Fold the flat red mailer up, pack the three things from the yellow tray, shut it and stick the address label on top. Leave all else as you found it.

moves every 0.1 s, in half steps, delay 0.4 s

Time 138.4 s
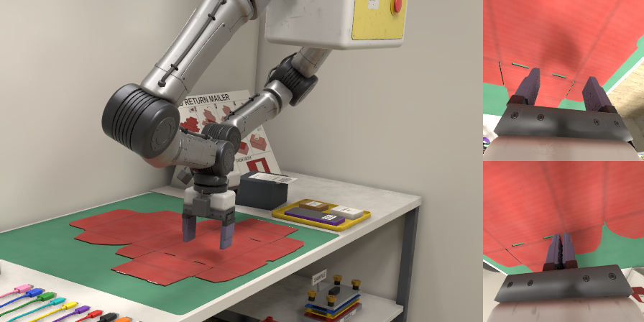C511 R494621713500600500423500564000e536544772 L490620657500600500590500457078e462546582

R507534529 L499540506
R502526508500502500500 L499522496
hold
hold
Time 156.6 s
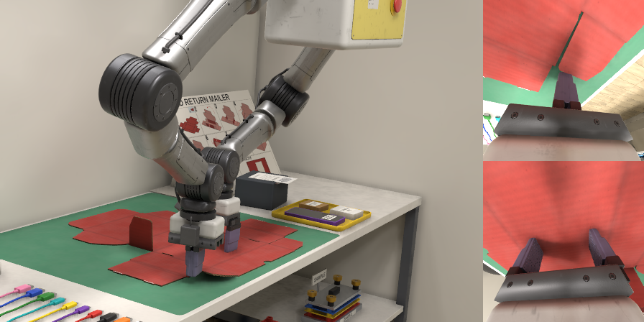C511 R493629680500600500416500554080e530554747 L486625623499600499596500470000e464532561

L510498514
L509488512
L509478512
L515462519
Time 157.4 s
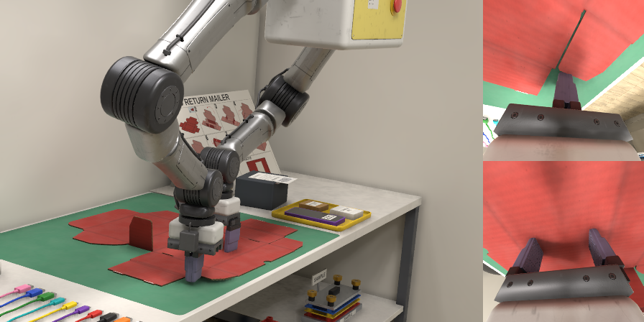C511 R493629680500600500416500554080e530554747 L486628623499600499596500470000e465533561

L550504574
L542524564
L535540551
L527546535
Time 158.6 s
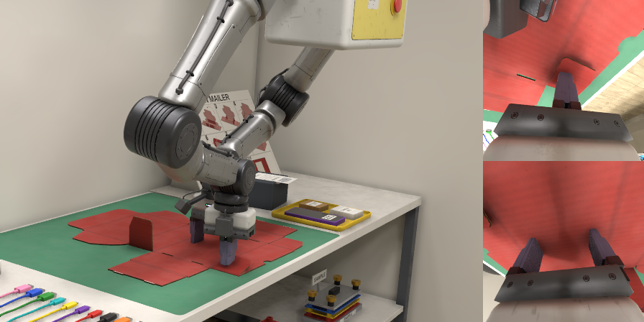C511 R493629680500600500416500554080e529554747 L501628647500600500596500470000e472550577

L499502494
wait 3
R504512499500500500460 L501492498498500500540
R506498501500500500460 L502480501498500500540
R516474507500502500460 L504464516500502500540
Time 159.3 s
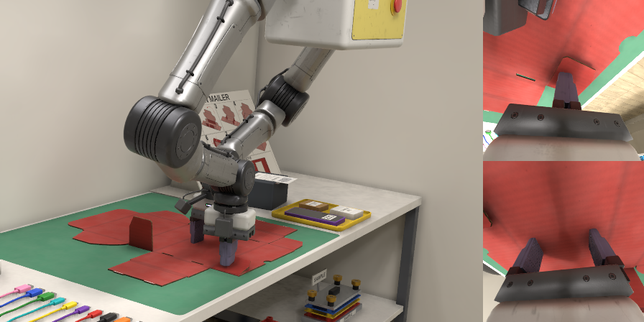C511 R493629680500600500416500554080e529554747 L501628647500600501596500470000e472549577

R533452517500506500500 L500456535500506500540
R561460539500510500460 L485468565500516500540
R589480555500514500460e566496569 L468488592500524500540
R608494565500518500460e581496573 L460508602500528500540
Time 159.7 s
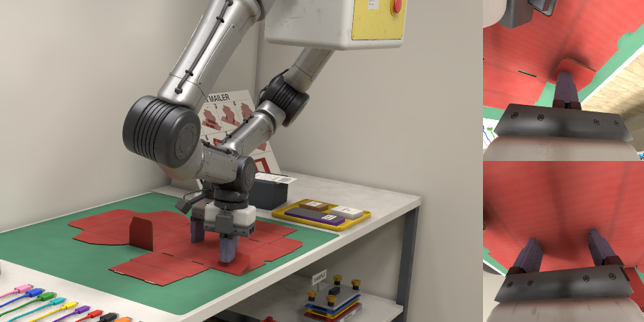C511 R494629680500600500416500554080e530555747 L502625647500600500596500470000e472549577

R608496565500518500460e588492569 L461522596500528500540
R607498561500518498460e593488564 L469542569500522500540
R605498560500518498467e594482560 L481556540500512500540
R602502556500516500500e592478552 L493552516500506500540
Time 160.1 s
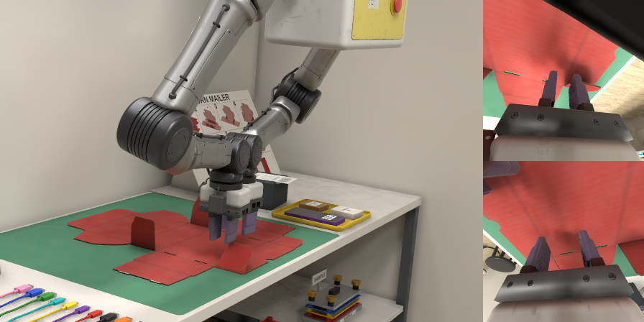C511 R509621688500600500421500561047e538554759 L497619662500600500591500458028e468552586

R590508551502514500500e582476542 L499536504502502500534
R558524536500510500500 L500520500
R528536522 L500522498
R512526507
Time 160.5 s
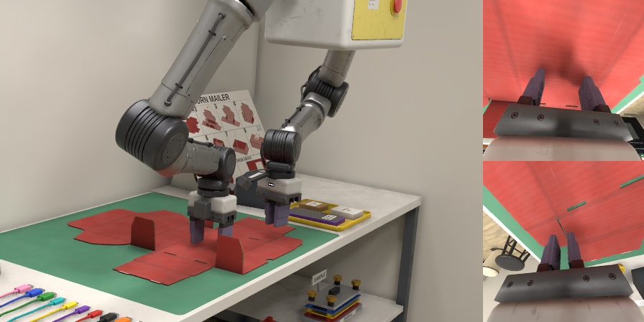C511 R531621702500600500430500571011e558551773 L491629675500600499584499446064e465555601

hold
R504500499
R504500499
hold
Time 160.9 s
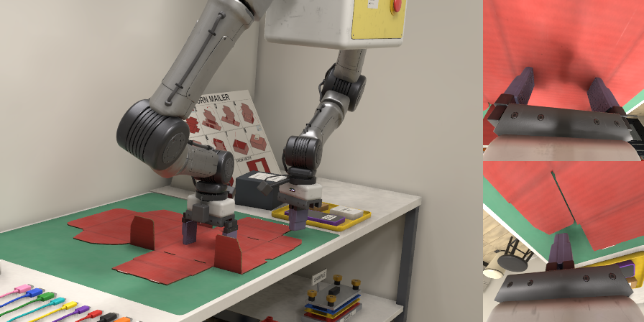C511 R541626709500600500434500575000e570548779 L490629676500600500584500446093e465556603

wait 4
R501500498
hold
R504500499
hold
hold
R502500510 L505524495
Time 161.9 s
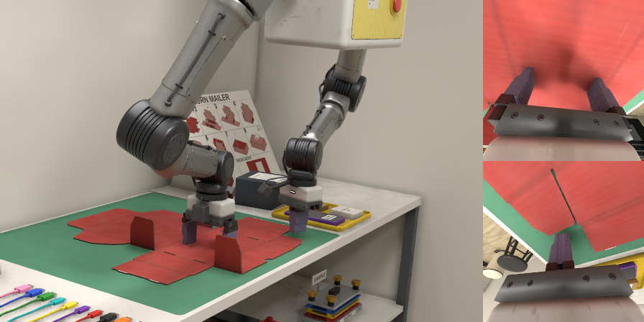C511 R541626709500600500434500575000e570548779 L490629676500600500584500446093e465556603

R503502520502498500500 L505526495
R499514521502496500500
R497524515500496500500
R497522503
R497512495
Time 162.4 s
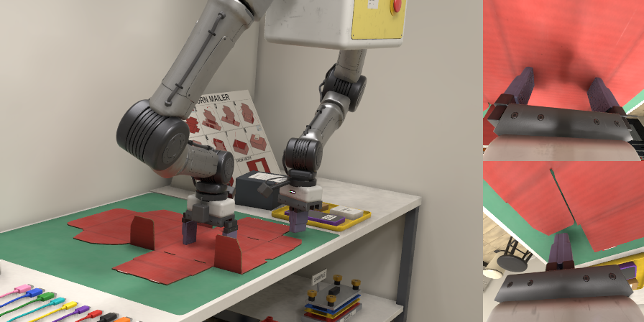C511 R541626710500600500434500575000e570548779 L490629676500600500584500446093e466556603

R495504487
R490504482
R492500483
R493494487
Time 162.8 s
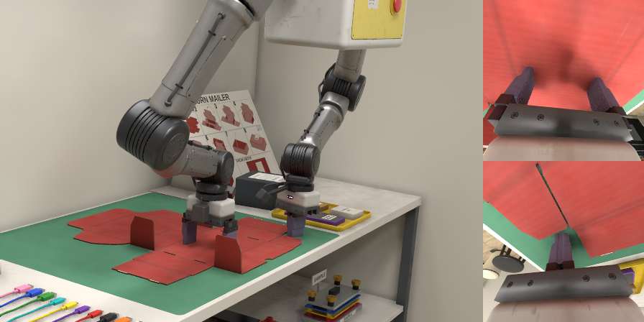C511 R541630712500600500432500574000e570548779 L490629676500600500584500446093e466556603

R492486485
R492478485
R492474483
R492478483e489496505
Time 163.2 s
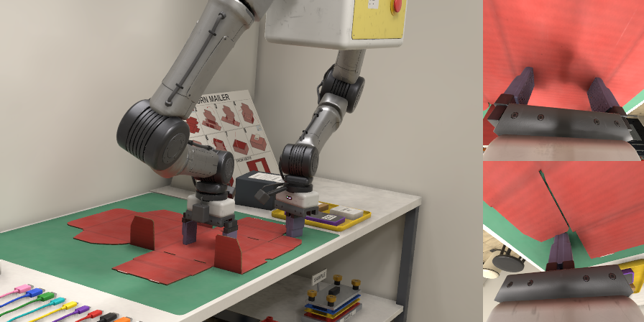C511 R540630711501600501432499574000e569549778 L490629676500600500584500446093e465556603

R499496496e496494507
R506516509
R508524508498500500500
R505522503
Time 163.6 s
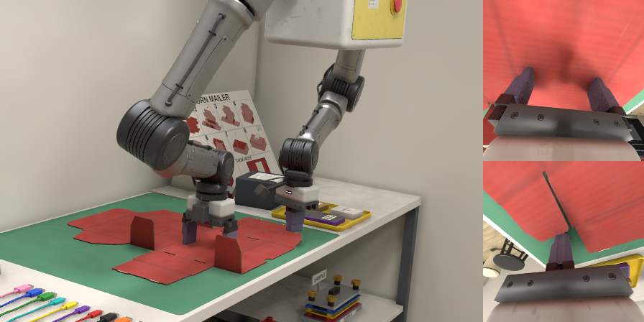C511 R540626710501600502432499574000e569548779 L490629676500600500584500446093e465556603

R498512490
R492500485
R492488483
R491476481
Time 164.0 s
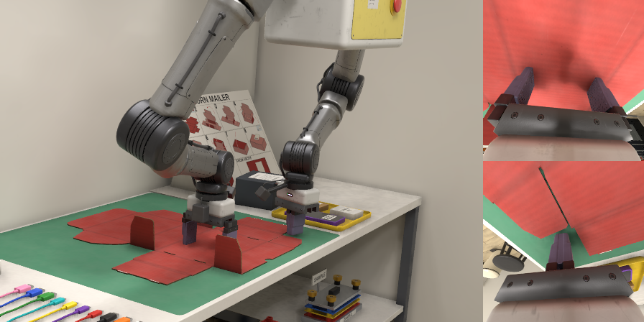C511 R540629711500600500432500573000e569547779 L490629676500600500584500446093e465556603

R486460475
R480448466 L507528494
R502506500500500500500 L500500498500500500500
hold
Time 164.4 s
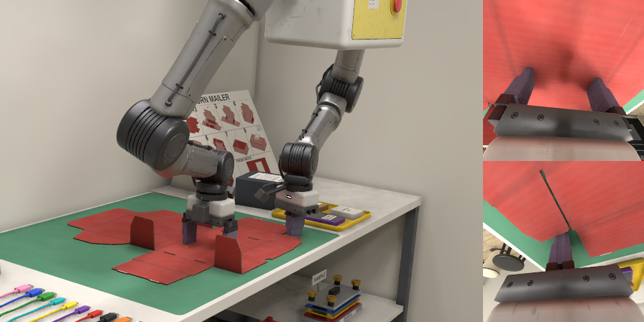C511 R540629711501600502432499573000e568549778 L490629676500600500584500446093e465556603

hold
hold
hold
R506506507498502500500 L501506498
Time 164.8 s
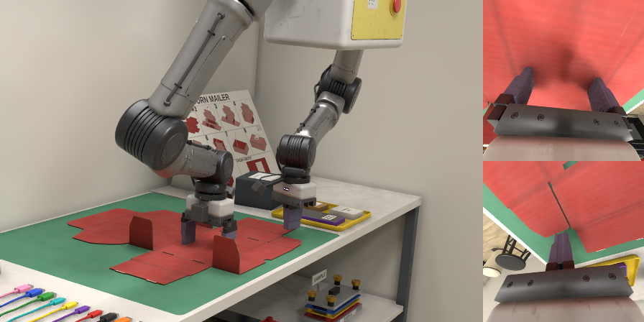C511 R539626709502600502432499573000e567549778 L490629675500600500584500445094e465556603

R511512514497502503500 L502512500
R509518510 L502518500
R502522501 L502524500
R497516497
